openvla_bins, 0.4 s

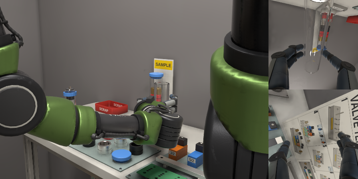R 283 30 666, 34 55 77, 63 -74 25, 126, tips 0 -75 146, 12 74 147, -12 74 147. L 86 33 854, 35 -25 90, -94 -8 34, 50, tips 0 33 145, 12 -34 147, -12 -34 147. Camera 335, 0 -98 -20

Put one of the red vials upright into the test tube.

128 128 128 128 128 128 255 128 128 128 128 128 128 128 128 128 126 128 125 128 128 128 124 128 130 129 128 127 128 128 127 128
